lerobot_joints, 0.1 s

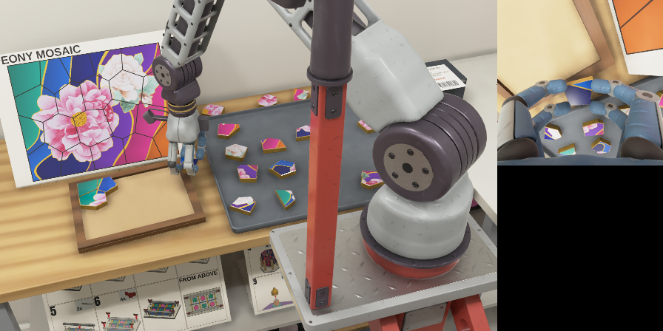R joints -34 47 106 0 27 60, 672 304 47, 0 0 -100, 90 -43 0, 32, tips 19 -25 131, 18 23 130, -18 21 130, -18 -22 131. Torso joints 516. Base. Camera -400 414 903, 76 -17 -63, -25 -97 -4
{"j1.pos": -34.0, "j2.pos": 47.1, "j3.pos": 106.0, "j4.pos": -0.2, "j5.pos": 26.8, "j6.pos": 59.9, "grip.pos": 25, "thumb_x.pos": 18.9, "thumb_y.pos": -24.9, "thumb_z.pos": 130.6, "index_x.pos": 18.4, "index_y.pos": 22.6, "index_z.pos": 130.1, "middle_x.pos": -18.4, "middle_y.pos": 21.3, "middle_z.pos": 130.4, "ring_x.pos": -18.4, "ring_y.pos": -22.1, "ring_z.pos": 130.6, "t1.pos": 516.3, "forward.pos": 0.0, "left.pos": 0.0, "turn_left.pos": 0.0}

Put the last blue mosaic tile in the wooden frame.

{"j1.pos": -37.7, "j2.pos": 49.4, "j3.pos": 100.3, "j4.pos": 0.2, "j5.pos": 30.3, "j6.pos": 53.7, "grip.pos": 14, "thumb_x.pos": 18.8, "thumb_y.pos": -21.0, "thumb_z.pos": 129.2, "index_x.pos": 18.4, "index_y.pos": 16.8, "index_z.pos": 127.9, "middle_x.pos": -18.4, "middle_y.pos": 15.3, "middle_z.pos": 128.3, "ring_x.pos": -18.4, "ring_y.pos": -15.7, "ring_z.pos": 127.6, "t1.pos": 516.3, "forward.pos": 0.0, "left.pos": 0.0, "turn_left.pos": 0.0}
